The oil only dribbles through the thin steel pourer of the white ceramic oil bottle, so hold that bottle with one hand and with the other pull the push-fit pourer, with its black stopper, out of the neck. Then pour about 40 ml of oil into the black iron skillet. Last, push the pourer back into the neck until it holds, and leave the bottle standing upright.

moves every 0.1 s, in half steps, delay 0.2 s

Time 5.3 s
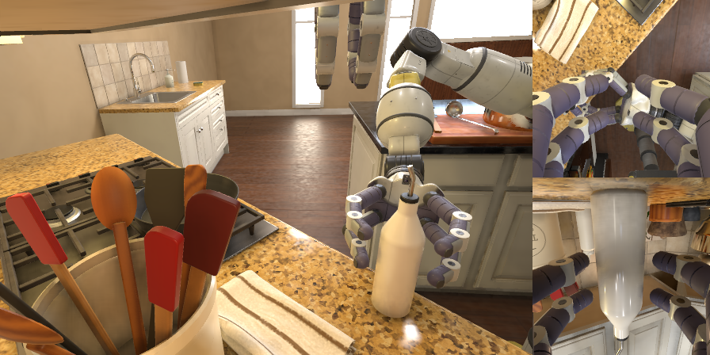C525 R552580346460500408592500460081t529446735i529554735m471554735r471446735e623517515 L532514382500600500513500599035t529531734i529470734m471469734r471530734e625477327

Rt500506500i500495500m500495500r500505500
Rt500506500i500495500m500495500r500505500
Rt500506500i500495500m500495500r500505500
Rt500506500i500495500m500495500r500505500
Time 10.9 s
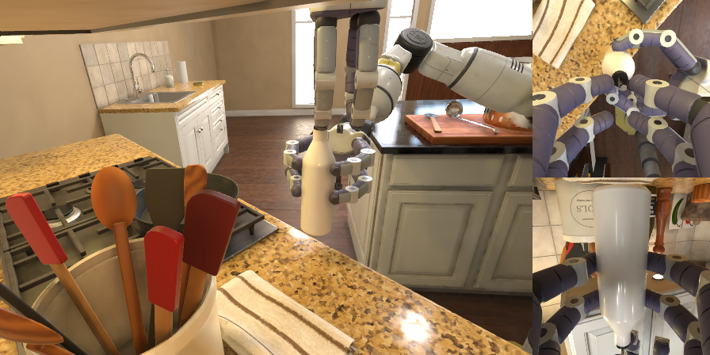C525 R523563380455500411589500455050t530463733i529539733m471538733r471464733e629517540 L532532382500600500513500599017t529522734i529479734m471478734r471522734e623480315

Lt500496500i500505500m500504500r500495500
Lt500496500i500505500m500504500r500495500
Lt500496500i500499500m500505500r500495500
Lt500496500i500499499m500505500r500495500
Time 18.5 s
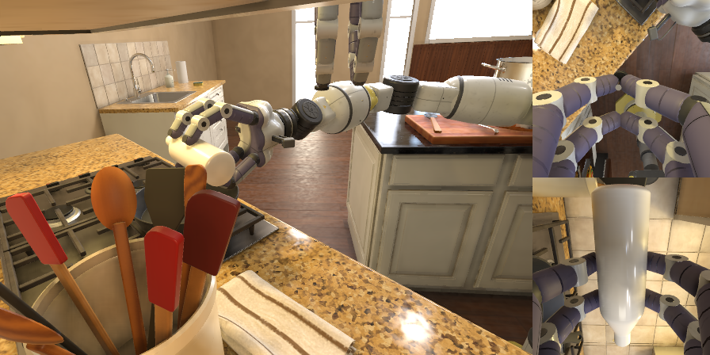C525 R461551390426500433502400498050t530463733i529539733m471538733r471464733e615551520 L532514382500600500513500599001t529510733i529484734m471489733r471509733e624478326

Lt501487494i499528486
Li499528486
Li499528486
Li499527486
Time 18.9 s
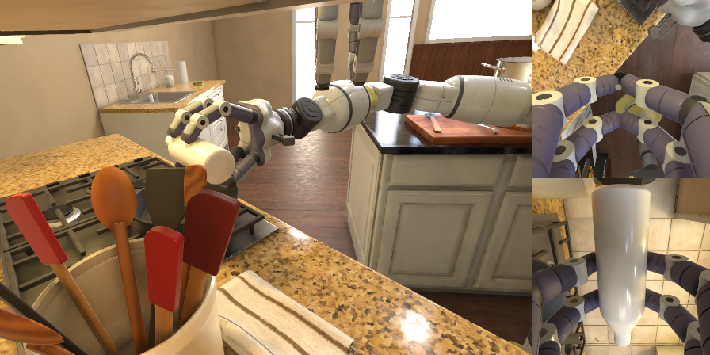C525 R461550390426500433500400499050t530463733i529539733m471538733r471464733e615550520 L532514382500600500513500599001t530510733i529484734m471489733r471509733e624478326

Li499527486
R500496500498500498500 Li499527486
R500494500496500496500 Li499527486
hold
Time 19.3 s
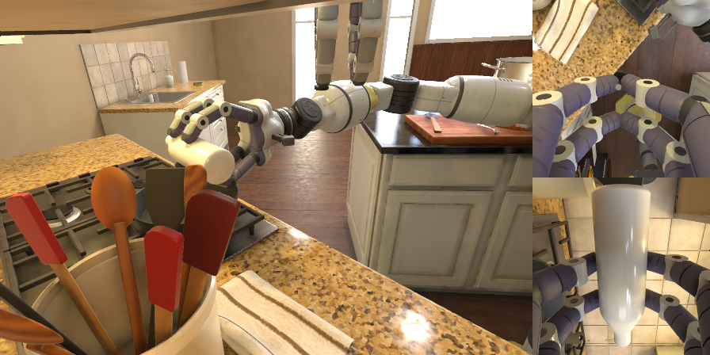C525 R460550390426500433500400499050t530463733i529539733m471538733r471464733e615550520 L532514382500600500513500599001t530511733i529484734m471489733r471509733e624478326

hold
R500498500498500500500
hold
hold
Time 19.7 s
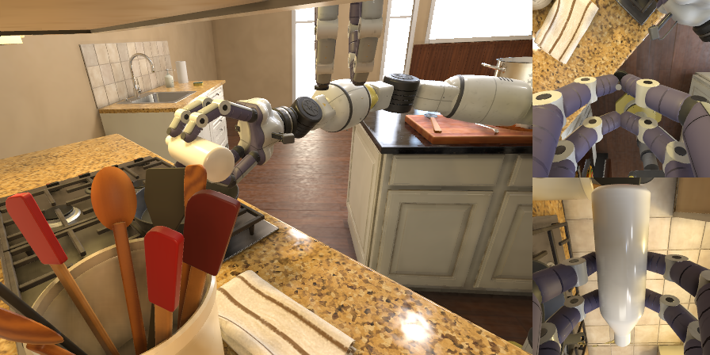C525 R460550390426500433499400501050t530463733i529539733m471538733r471464733e615550520 L532514382500600500513500599001t530511733i529484734m471489733r471509733e624478326

hold
hold
R500498502498500498500
R500496502
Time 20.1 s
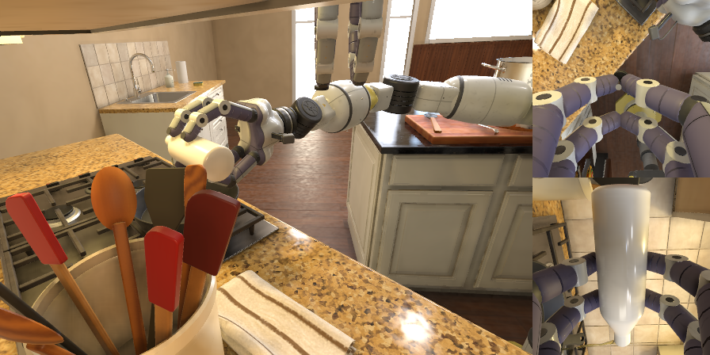C525 R460550390426500433499400501050t530463733i529539733m471538733r471464733e615550520 L532514382500600500513500599001t530511733i529484734m471489733r471509733e624478326

hold
hold
hold
hold
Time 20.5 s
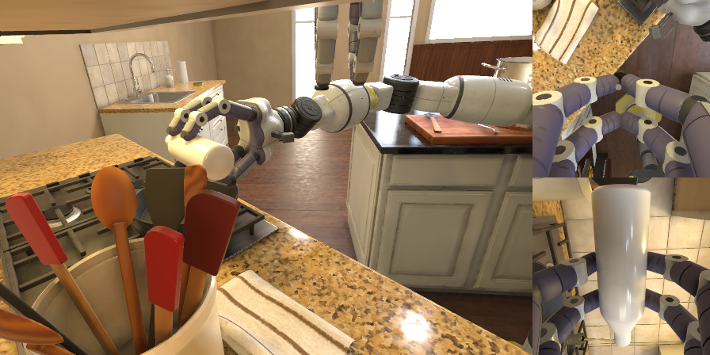C525 R460549390426500433499400502050t530463733i529539733m471538733r471464733e615550520 L532514382500600500513500599001t530511733i529484734m471489733r471509733e624478326

hold
hold
hold
hold
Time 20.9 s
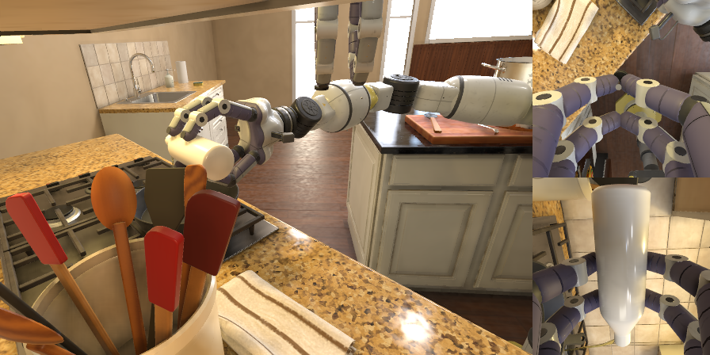C525 R460549390426500433499400502050t530463733i529539733m471538733r471464733e615550520 L532514382500600500513500599001t530511733i529484734m471489733r471509733e624478326

hold
hold
hold
hold
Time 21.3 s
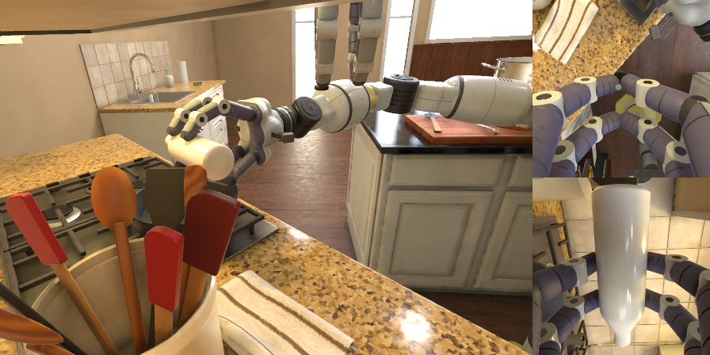C525 R460549390426500433499400502050t530463733i529539733m471538733r471464733e615550520 L532514382500600500513500599001t530511733i529484734m471489733r471509733e624478326

hold
hold
hold
hold
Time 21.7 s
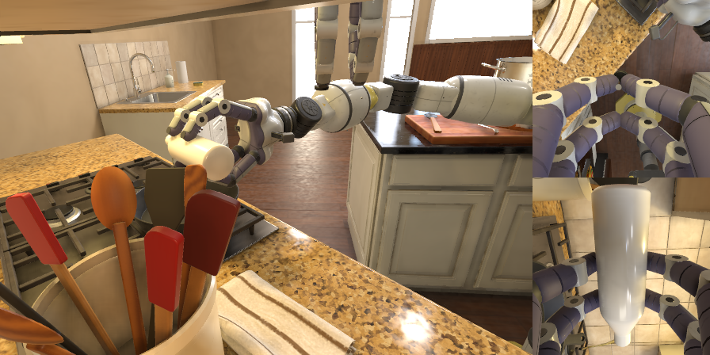C525 R460549390426500433499400502050t530463733i529539733m471538733r471464733e615550520 L532514382500600500513500599001t530511733i529484734m471489733r471509733e624478326

hold
hold
hold
hold
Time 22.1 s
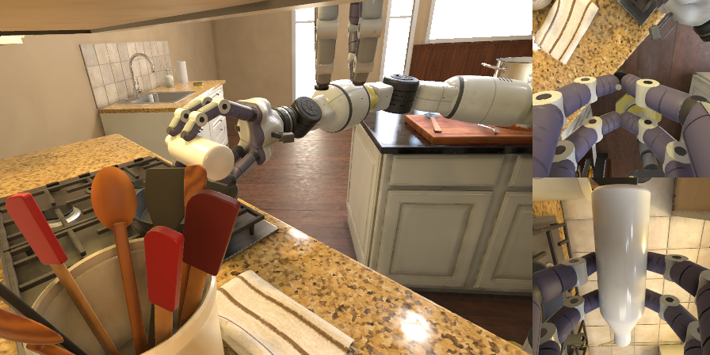C525 R460549390426500433499400502050t530463733i529539733m471538733r471464733e615550520 L532514382500600500513500599001t530511733i529484734m471489733r471509733e624478326

hold
hold
hold
Lt499487495i500528486
